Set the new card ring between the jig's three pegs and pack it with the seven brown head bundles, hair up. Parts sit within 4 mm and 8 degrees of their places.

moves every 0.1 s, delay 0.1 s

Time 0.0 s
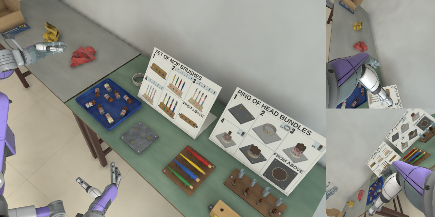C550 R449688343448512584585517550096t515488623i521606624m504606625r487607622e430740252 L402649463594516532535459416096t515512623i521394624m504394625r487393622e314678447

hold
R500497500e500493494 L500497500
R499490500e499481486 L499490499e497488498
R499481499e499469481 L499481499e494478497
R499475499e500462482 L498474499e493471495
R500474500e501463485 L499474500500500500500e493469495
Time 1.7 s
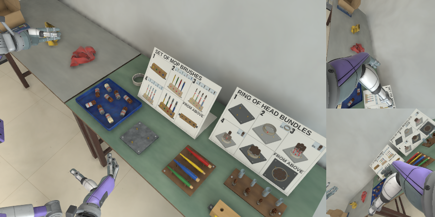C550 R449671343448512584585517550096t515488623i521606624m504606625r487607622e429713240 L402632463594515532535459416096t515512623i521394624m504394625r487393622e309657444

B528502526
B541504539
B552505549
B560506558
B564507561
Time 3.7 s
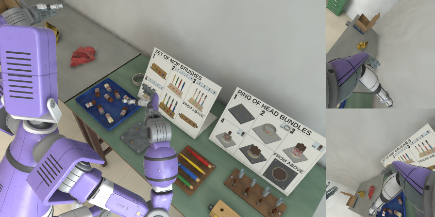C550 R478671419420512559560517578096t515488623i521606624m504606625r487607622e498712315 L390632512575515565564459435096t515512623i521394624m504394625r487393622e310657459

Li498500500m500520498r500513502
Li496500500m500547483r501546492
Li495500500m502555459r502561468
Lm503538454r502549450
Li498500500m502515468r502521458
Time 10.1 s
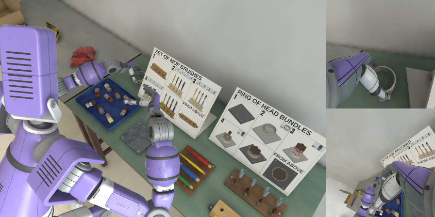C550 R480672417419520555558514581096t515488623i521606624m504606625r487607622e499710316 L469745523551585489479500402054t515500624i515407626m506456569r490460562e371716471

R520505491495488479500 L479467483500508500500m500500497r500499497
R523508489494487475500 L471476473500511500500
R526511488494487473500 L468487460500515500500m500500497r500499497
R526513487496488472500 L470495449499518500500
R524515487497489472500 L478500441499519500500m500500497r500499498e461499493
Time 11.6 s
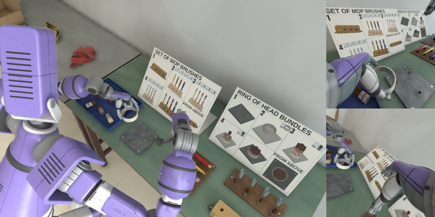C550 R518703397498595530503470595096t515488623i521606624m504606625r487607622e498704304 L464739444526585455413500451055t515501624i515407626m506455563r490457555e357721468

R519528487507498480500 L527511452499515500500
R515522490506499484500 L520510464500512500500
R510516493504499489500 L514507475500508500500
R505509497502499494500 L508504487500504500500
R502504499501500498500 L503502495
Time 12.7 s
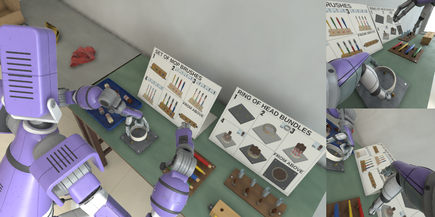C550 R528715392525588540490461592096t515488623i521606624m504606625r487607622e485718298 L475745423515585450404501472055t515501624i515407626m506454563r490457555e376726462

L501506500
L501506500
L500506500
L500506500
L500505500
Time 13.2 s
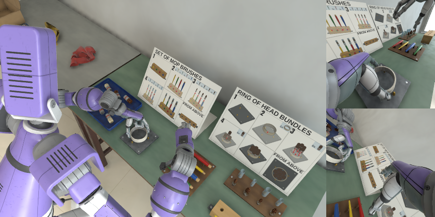C550 R527715392525588540490461592096t515488623i521606624m504606625r487607622e485718298 L475748423516585451404501472055t515501624i515407626m506454563r490457555e374728462

L500506500
L500506501
L500506500
L500504500
hold
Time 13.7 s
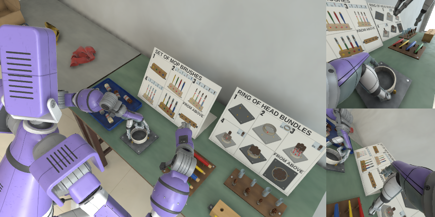C550 R527715392525588540490461592096t515488623i521606624m504606625r487607622e485718298 L475751423516585451404501472055t515501624i515407626m506454563r490457555e374728461

hold
L500501500t499491501i501509501
Lt500498500i500502500
Lt500501500i500499500
Lt500501500i500499500
Lt500502500i500498500
Lt500502500i500498500
Lt500506500i500494500m500501503r500501502
Li500494500m500501506r500501505
Lr500501506
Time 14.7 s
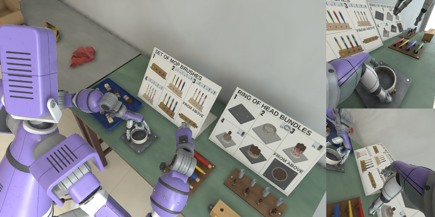C550 R527715392525588540490461592096t515488623i521606624m504606625r487607622e485718298 L475751423516586451404501472066t515508624i515399625m506456566r490458558e374729461

Li500499500m500500506r500501505
L500498500i500499500m500500505r500501505
L500491500m500501505r500501504e502500499
L500483500r500501503
L500476500
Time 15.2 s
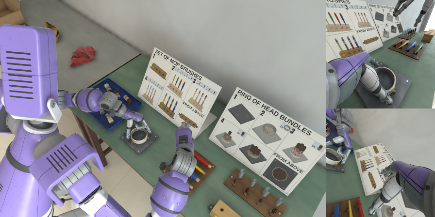C550 R527715392525588540490461592096t515488623i521606624m504606625r487607622e485718298 L475748423516585451404501472067t515509624i515398625m506457574r490459565e374728461

L500475500
L500485500
L500495500
hold
hold
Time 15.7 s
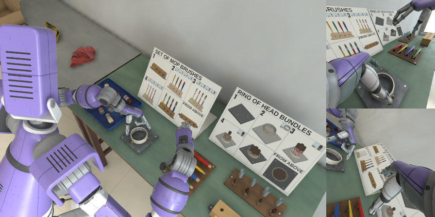C550 R527715392525588540490461592096t515488623i521606624m504606625r487607622e485718298 L475741423516586451404501472067t515509624i515398625m506457574r490460566e376726463

L498490507504499500500t500495500i500504500
L495481514509496501500t500490500i500510500
L492476525515493502500t500488500i500513500
L489479532520491504500t500489500i500512500
L487486541524489506500t500488500i500513500
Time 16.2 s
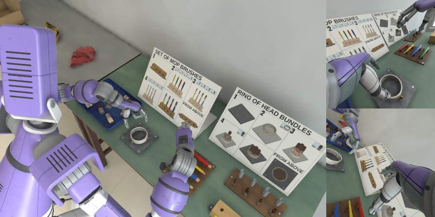C550 R527715392525588540490461592096t515488623i521606624m504606625r487607622e485718298 L473734431517592465406505466049t515498624i515410625m506457574r490460566e377722466

L486494546527486508500t500487500i500513500
L486502549529485510500t500488500i500512500
L487508547528485511500t500490500i500505500
L487513547527485512500t500498500i500504500e509480508
L487515549527484513500t500498500e511472511
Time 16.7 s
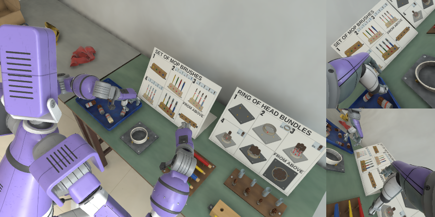C550 R527715392525588540490461592096t515488623i521606624m504606625r487607622e485718298 L465735459502598520417513445024t515480625i515426625m506457574r490460566e380709473

L489514544524485513500i500503500e514470510
L491512538520487512500t500494499i501507499m500500499r500500499e516473506
L493509527515490509500t500499500i500501500m500500501r500500501e514479504
L495506519510493506500i500498500m500500501e511484502
L498503509505497503500r500500501e506491501
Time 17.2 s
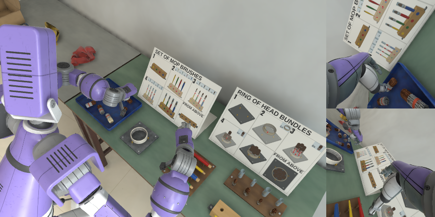C550 R528715392525588540490461592096t515488623i521606624m504606625r487607622e485718298 L460739477479586547427518434019t515478624i516430625m506457574r490460566e385699476

L500501503
hold
hold
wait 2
L500512499t500498500e502499500
L499522499499500501500t500493499i500504500m500500499r500500498e504498499
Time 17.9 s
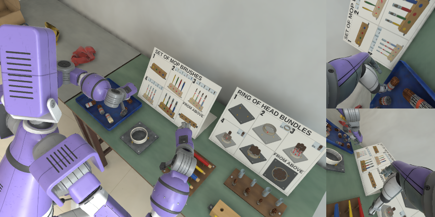C550 R527715392525588540490461592096t515488623i521606624m504606625r487607622e485718298 L459740478477584549427519434022t515479625i515427625m506457575r490460567e387696476

L499526499t500498500i500501500r500500499e505497499
L500521500t500497500i500502500e506496499
L500515500t500502500r500500501e504496500
L500509500m500500501e504496500
L500506500e504495500
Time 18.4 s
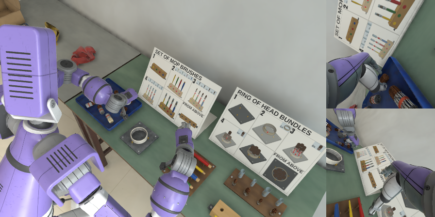C550 R528715392525588540490461592096t515488623i521606624m504606625r487607622e485718298 L459751478476584548427518434017t515476624i515430625m506457574r490460566e389694476

L500504500e503495500
hold
L500501500
hold
hold
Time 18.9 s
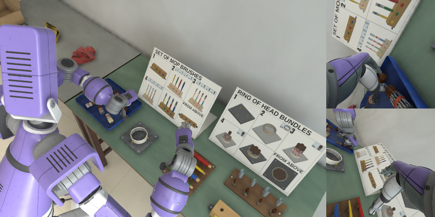C550 R527715392525588540490461592096t515488623i521606624m504606625r487607622e485718298 L459752478477585548427517434018t515477624i515430625m506457574r490460566e390693476

Lt500498500i499501500
Lt500496500i499504500
Li500504500
Lt500496500i500504500
Lt500497500i500499500
Lt500497500
Lt500497500i500498500
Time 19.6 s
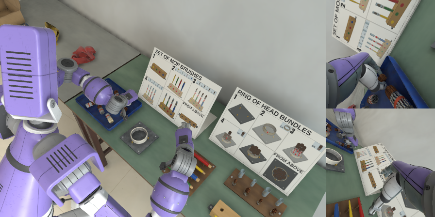C550 R527715392525588540490461592096t515488623i521606624m504606625r487607622e485718298 L459752478477585548427517434012t515471624i515432625m506457575r490460566e390693476

Lt500497500
Lt500497500
Lt500497500
Lt500501500i500501500
Lt501496499i501507499m500500498r500500499
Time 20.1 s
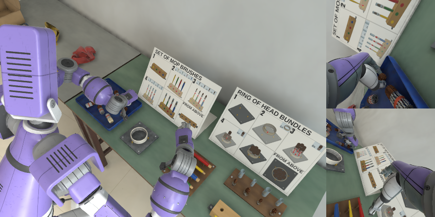C550 R527715392525588540490461592096t515488623i521606624m504606625r487607622e485718298 L459752478477585548427517434010t515468624i515431625m506457575r490460566e390693476

Lt501490497i502512497m500500497r500500497
Lt501487496i502514496m500500497
L500498500i501512497m500500497r500500497
L500485500t501487496i501512497m500500497r500500497e503483503
L500470499m500500497e505466505
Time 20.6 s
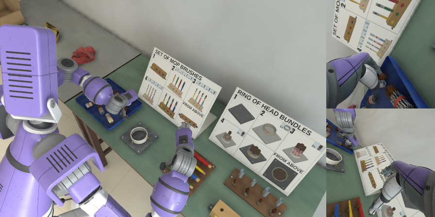C550 R528715392525588540490461592096t515488623i521606624m504606625r487607622e485718298 L459750478477585548427517434007t515467624i515434625m507457570r490460562e391691477

L502460495497501498500m500500497r500500497e502460505
L503457489493503495500
R500500500 L505458482487505492500m500500497r500499497
L507464475483507489500
L509473470479509486500m500500497r500499498
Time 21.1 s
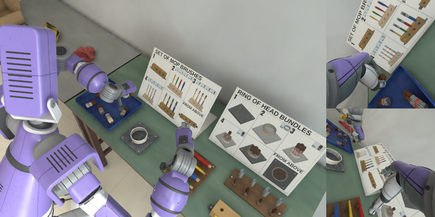C550 R528715392525588540490461592096t515488623i521606624m504606625r487607622e485718298 L461731472487592538425516436007t515467624i515434625m507457566r490459558e388677479

L510482466475510484500
L511492464473510484500m500499498r500499499
L512499464473510485500
L512502465473510485500
L512503465472509485500
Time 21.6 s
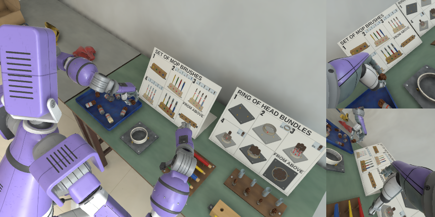C550 R528715392525588540490461592096t515488623i521606624m504606625r487607622e485718298 L468725450518598490417509445008t515467624i515434625m507456563r490458557e374681482

L512504464471509486500
L513505464470508487500
L513506464470508487500
L513507464471507487500
L512507468474506489500
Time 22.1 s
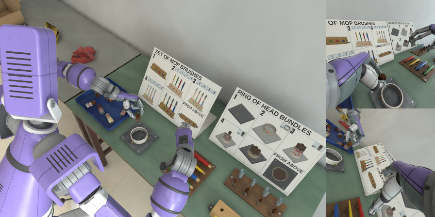C550 R528715392525588540490461592096t515488623i521606624m504606625r487607622e485718298 L475726432532577445412503453008t515467624i515433625m507456563r490458557e370692481

L511506473477505492500
L508505480483504494500
L505504486489502496500
L502502493494501498500
L501501497
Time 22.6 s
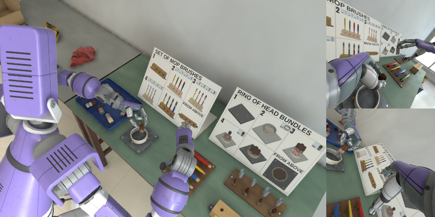C550 R528715392525588540490461592096t515488623i521606624m504606625r487607622e485718298 L479728420535552422409500459008t515467624i515433625m507456563r490458557e371703478

hold
hold
L497502500500500499500
L495504501
L495509501501500499500
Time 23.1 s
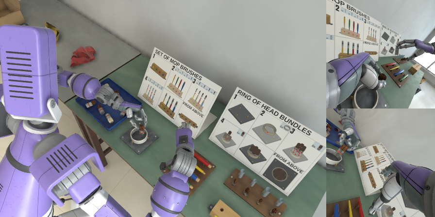C550 R528715392525588540490461592096t515488623i521606624m504606625r487607622e485718298 L478728420535551422409501459008t515467624i515433625m507456563r490458557e370703477

L498515500
L500522499
L501525500
L501523499
L501517499
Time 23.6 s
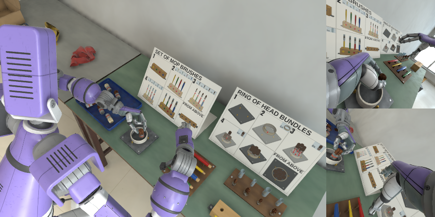C550 R528715392525588540490461592096t515488623i521606624m504606625r487607622e485718298 L478738420535552422409501460008t515467624i515433625m507456563r490458557e369707476

L501512499
L502508499
L502505499
L501504500
hold
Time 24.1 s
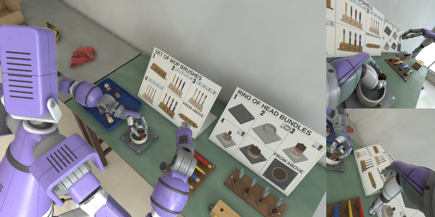C550 R528715392525588540490461592096t515488623i521606624m504606625r487607622e485718298 L479743419535552422409501460008t515467624i515433625m507456563r490458557e370710474

hold
hold
Lt501494498i501507498
Lt499500500i500501500
Lt500501500i500499500
Lt500501500i500498500
